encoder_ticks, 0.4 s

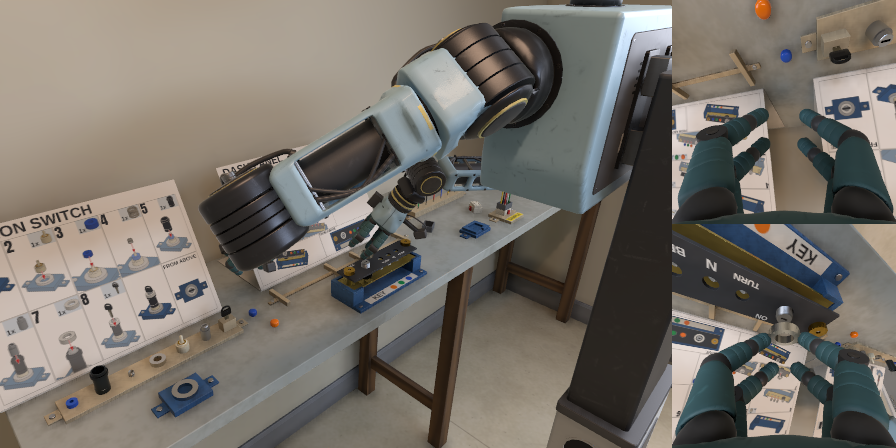R joints 20 23 -61 105 9 -64 -54, 440 5 940, 50 29 -82, -50 87 0, 27, tips 18 -21 131, 19 22 131, -19 15 129, -19 -14 130. L joints 39 55 -67 98 40 -46 -53, 541 240 951, 52 -14 -84, 26 96 0, 31, tips 18 24 131, 19 -24 131, -19 -24 131, -19 24 131. Torso joints 877. Base. Camera -203 710 1454, 65 -63 -44, -69 -72 1
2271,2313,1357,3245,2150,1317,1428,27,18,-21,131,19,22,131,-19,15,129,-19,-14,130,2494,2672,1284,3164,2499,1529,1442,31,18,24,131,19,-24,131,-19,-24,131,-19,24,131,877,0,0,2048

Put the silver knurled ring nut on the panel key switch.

2265,2311,1353,3229,2143,1335,1431,12,18,-17,130,19,14,130,-19,15,129,-19,-13,130,2494,2672,1284,3164,2498,1528,1443,31,18,23,131,19,-24,131,-19,-23,131,-19,24,131,877,0,0,2048
